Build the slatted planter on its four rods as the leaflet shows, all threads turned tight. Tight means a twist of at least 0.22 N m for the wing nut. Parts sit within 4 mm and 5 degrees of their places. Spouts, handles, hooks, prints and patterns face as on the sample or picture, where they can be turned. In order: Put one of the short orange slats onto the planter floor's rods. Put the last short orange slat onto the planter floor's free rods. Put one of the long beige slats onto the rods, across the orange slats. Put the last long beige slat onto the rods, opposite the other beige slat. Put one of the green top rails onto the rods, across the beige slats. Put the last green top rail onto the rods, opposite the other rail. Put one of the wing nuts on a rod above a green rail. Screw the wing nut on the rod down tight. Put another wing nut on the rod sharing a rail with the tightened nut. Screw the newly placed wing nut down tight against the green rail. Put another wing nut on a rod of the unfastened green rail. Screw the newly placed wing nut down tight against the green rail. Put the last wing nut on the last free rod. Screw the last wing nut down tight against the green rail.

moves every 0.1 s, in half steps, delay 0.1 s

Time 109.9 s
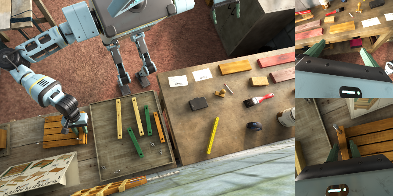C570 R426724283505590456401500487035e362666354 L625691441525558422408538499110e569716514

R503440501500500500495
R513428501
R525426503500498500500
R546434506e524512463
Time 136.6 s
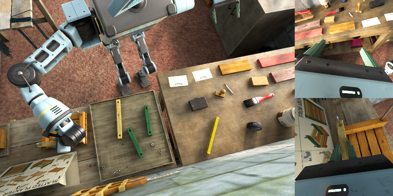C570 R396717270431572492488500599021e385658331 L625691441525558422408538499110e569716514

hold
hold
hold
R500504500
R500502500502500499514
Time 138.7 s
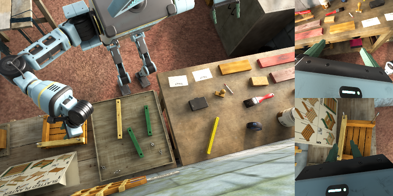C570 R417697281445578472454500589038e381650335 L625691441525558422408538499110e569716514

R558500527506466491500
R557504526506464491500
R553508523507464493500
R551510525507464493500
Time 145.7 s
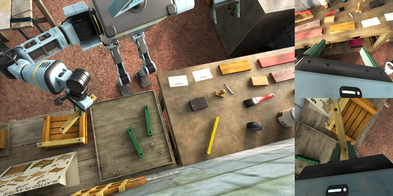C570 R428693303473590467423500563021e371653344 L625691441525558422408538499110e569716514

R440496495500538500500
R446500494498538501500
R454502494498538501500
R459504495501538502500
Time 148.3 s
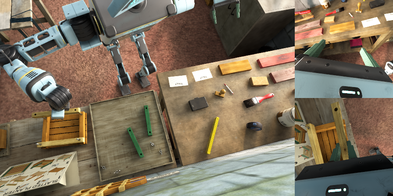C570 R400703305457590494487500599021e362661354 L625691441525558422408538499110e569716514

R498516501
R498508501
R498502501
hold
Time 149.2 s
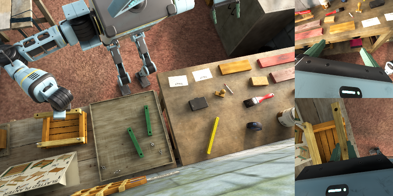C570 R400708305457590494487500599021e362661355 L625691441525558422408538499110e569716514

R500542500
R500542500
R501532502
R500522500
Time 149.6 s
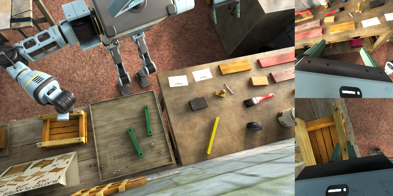C570 R400716305457590495487500599021e362662355 L625691441525558422408538499110e569716514

R500512500
R500506500
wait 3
R498502501
R498500501502500499514
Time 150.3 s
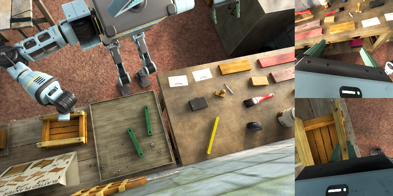C570 R400718305457590494487500599021e362663354 L625691441525558422408538499110e569716514

hold
R500500500
hold
hold
R500490500
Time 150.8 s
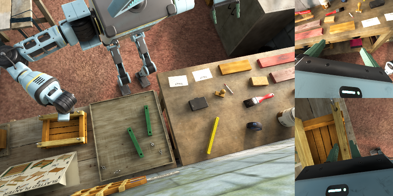C570 R400718306457590495487500599035e362663355 L625691441525558422408538499110e569716514

R500478500
R504462500500498500500
R510448501498494501503
R522440501499488503500
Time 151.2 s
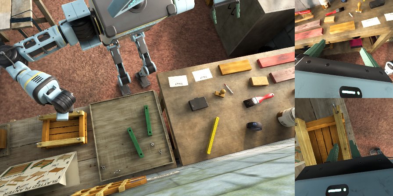C570 R400714305457590495487500599035e362662355 L625691441525558422408538499110e569716514

R535440499499484503500
R552454500499476503500
R565468502499470503500
R574482501500466504500
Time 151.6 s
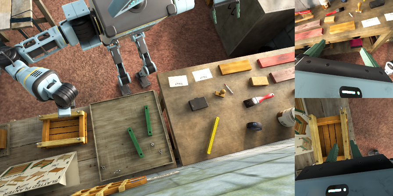C570 R408702306457590488474500597038e365659350 L625691441525558422408538499110e569716514

R578492500499464506500e542474454
R583498500498464504500
R585498500498464504500
R585502500498464504500
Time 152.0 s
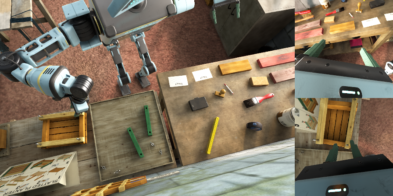C570 R425699306459588476450500586038e374654341 L625691441525558422408538499110e569716514

R588504501497462502500
R590506500497464502500e563472458
R593508501498464504500e569462459
R593508501497464502500
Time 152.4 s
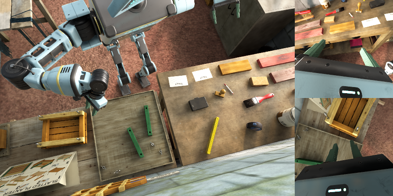C570 R444700307465586463428500569038e387650331 L625691441525558422408538499110e569716514

R593510501497462502500
R594512500497464502500
R594514500496464500500e573492473
R594514500496464500500e569492478
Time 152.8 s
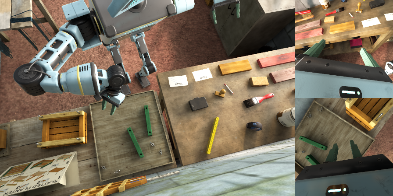C570 R465702307474584452412499547038e403646323 L625691441525558422408538499110e569716514

R595516501496462500500e571496481
R595520501496462500500
R595522501496464500500
R595526501496464500500
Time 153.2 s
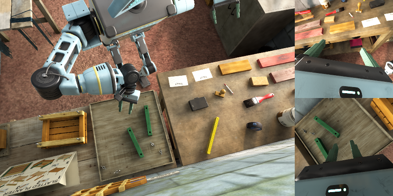C570 R486705307488582444402500521038e419646319 L625691441525558422408538499110e569716514

R591530502496464500500
R577530501496470498500e549514495
R560526502496476498500e537518495
R540520500499482498500e522524498
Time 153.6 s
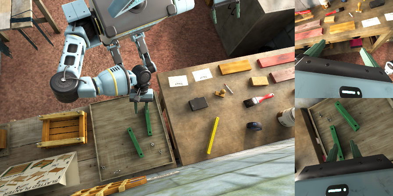C570 R505711308502580440400499496038e433649317 L625691441525558422408538499110e569716514

R526514500500490500500e510518496
R512506500e506506498
R503502501500498500500e500500500
Re498494501
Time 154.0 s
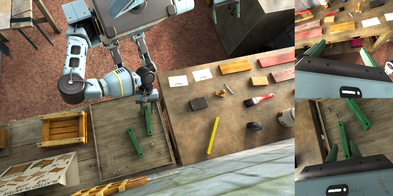C570 R512715308507580440401499487038e437652317 L625691441525558422408538499110e570717514

hold
hold
hold
hold
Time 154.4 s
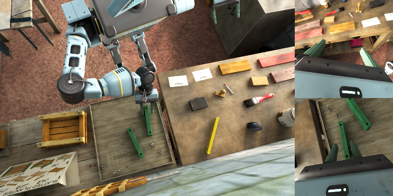C570 R511715308508580440401500487038e436652317 L625691441525558422408538499110e569716514

R501504497497500499500
R500510493494500499500
R502518489492498498500
R503522486492498498500
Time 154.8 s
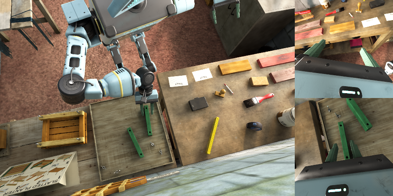C570 R512716307508578438401500487038e437653317 L625691441525558422408538499110e569716514

R504526483490498499500
R504524483490500499500
R501518487492500498500
R500514493494498499500
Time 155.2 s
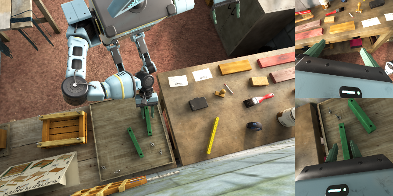C570 R512721304510573433401500486038e438656316 L625691441525558422408538499110e569716514

R501508497
hold
hold
R502502499
R501508497
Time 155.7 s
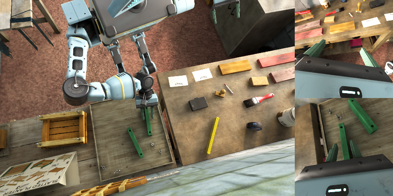C570 R513723303510572432401500485038e438657316 L625691441525558422408538499110e569716514

R501518494
R500524493
R501528490
R500526493
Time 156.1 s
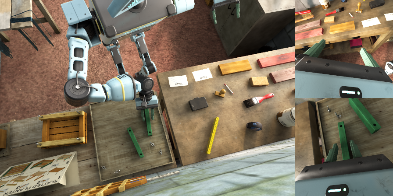C570 R513727302510572432401500485038e438660316 L625691441525558422408538499110e569716514

R501520494
R501512497
hold
hold
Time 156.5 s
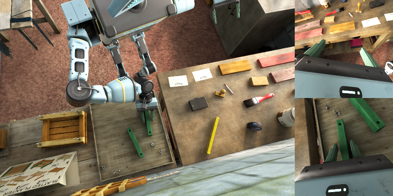C570 R513731301510572432401500485038e439662316 L625691441525558422408538499110e569716514

R499500498499502498462
Re503496501
R500500500500500500500
hold
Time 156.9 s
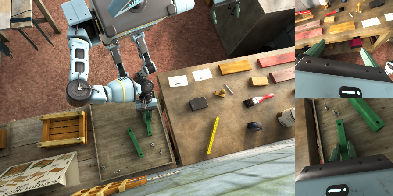C570 R513731301510572431401501486022e439662316 L625691441525558422408538499110e569716514

hold
hold
R500490500
R500478500
R493464500
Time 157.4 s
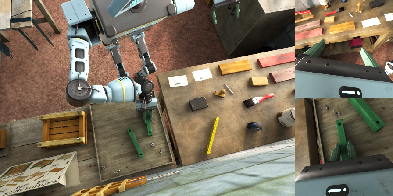C570 R513730301510572431401500485021e439662316 L625691441525558422408538499110e569716514

R482450497
R465438496e456458502
R447436495e437456505
R429442493e420464508
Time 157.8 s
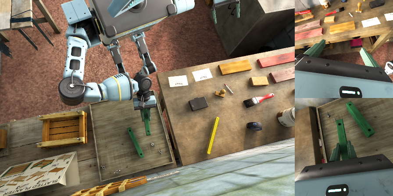C570 R509720300511572431401501485021e433655316 L625691441525558422408538499110e569716514

R414452491e405470518
R405464492
R402466491
R401468489
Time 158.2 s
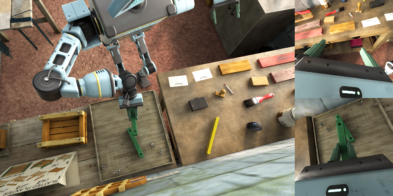C570 R491709298511572431401500485021e412649319 L625691441524558422408538499110e569716514

R401474489e388502552
R401476489e392506561
R399478490e396518571
R398480489500502500500e397528580
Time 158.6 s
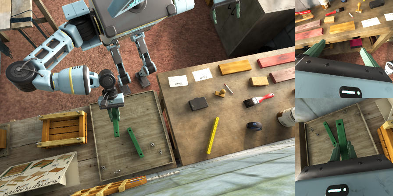C570 R469703296511572431401500485021e387650330 L625691441525558422408538499110e569716514

R398480489
R399484490
R398486489
R398488489
